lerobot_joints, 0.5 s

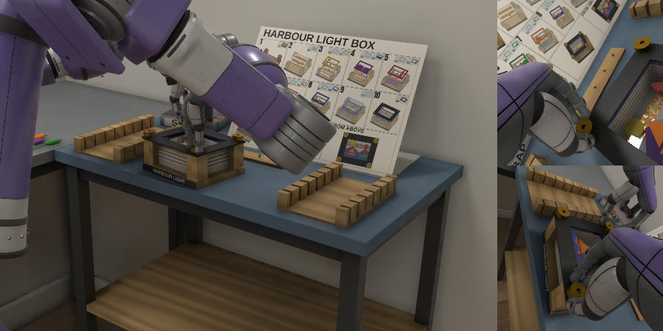R joints 66 31 -59 113 45 -69 15, 448 5 91, 0 0 -100, 62 78 0, 20, tips 15 29 124, 24 64 125, 6 64 126, -10 40 66. L joints 62 29 -34 89 47 -70 -5, 585 135 92, 1 0 -100, -82 57 -1, 20, tips 15 -27 124, 24 -62 125, 7 -63 125, -10 -41 66. Torso joints 456. Base. Camera -526 -816 503, 77 55 -34, 59 -81 2
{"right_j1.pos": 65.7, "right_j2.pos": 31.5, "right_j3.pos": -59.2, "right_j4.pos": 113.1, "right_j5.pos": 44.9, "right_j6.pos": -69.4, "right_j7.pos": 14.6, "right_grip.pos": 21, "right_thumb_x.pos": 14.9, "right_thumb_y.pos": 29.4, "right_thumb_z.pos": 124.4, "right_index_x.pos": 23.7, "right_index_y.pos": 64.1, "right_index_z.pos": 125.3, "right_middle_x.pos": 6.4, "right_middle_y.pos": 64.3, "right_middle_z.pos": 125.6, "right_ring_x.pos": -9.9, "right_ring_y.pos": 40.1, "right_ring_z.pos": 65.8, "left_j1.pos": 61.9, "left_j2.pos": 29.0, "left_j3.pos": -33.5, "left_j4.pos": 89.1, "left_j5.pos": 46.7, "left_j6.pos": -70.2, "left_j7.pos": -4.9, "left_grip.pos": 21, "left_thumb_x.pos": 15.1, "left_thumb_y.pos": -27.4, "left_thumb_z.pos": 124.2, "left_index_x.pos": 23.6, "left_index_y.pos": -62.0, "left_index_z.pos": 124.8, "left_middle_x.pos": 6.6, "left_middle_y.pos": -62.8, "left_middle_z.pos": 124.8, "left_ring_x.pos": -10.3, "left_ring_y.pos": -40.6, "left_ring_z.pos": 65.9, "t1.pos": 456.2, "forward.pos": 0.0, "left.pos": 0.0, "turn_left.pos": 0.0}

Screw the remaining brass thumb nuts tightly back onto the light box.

{"right_j1.pos": 63.0, "right_j2.pos": 28.7, "right_j3.pos": -58.7, "right_j4.pos": 116.2, "right_j5.pos": 32.6, "right_j6.pos": -76.8, "right_j7.pos": 30.4, "right_grip.pos": 1, "right_thumb_x.pos": 17.5, "right_thumb_y.pos": 53.9, "right_thumb_z.pos": 116.1, "right_index_x.pos": 22.0, "right_index_y.pos": 52.6, "right_index_z.pos": 121.8, "right_middle_x.pos": 5.7, "right_middle_y.pos": 51.4, "right_middle_z.pos": 120.4, "right_ring_x.pos": -9.9, "right_ring_y.pos": 40.1, "right_ring_z.pos": 60.8, "left_j1.pos": 65.2, "left_j2.pos": 29.3, "left_j3.pos": -34.7, "left_j4.pos": 82.6, "left_j5.pos": 58.7, "left_j6.pos": -70.5, "left_j7.pos": -23.1, "left_grip.pos": 0, "left_thumb_x.pos": 18.1, "left_thumb_y.pos": -59.2, "left_thumb_z.pos": 112.1, "left_index_x.pos": 21.2, "left_index_y.pos": -47.2, "left_index_z.pos": 119.5, "left_middle_x.pos": 5.8, "left_middle_y.pos": -49.0, "left_middle_z.pos": 118.1, "left_ring_x.pos": -10.3, "left_ring_y.pos": -40.7, "left_ring_z.pos": 60.8, "t1.pos": 456.2, "forward.pos": 0.0, "left.pos": 0.0, "turn_left.pos": 0.0}
